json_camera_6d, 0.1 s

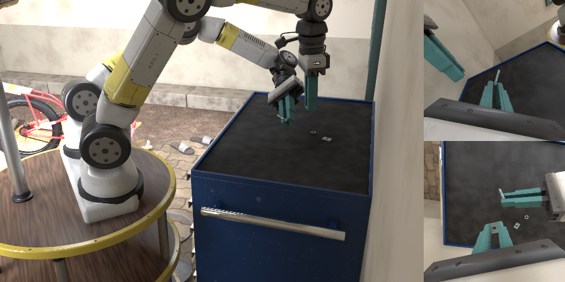R 270 -101 1175, 8 90 42, -3 -42 91, 18. L 220 -61 1246, -6 73 -68, -64 49 59, 10. Camera 568, -3 -90 -43
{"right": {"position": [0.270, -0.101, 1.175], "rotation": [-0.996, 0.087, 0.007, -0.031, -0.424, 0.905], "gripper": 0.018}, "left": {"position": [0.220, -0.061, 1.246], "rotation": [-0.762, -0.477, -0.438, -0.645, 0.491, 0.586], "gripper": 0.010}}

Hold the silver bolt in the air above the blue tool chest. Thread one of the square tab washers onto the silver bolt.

{"right": {"position": [0.255, -0.122, 1.191], "rotation": [-0.997, 0.064, 0.054, 0.022, -0.425, 0.905], "gripper": 0.000}, "left": {"position": [0.226, -0.068, 1.251], "rotation": [-0.506, -0.716, -0.482, -0.859, 0.368, 0.355], "gripper": 0.000}}
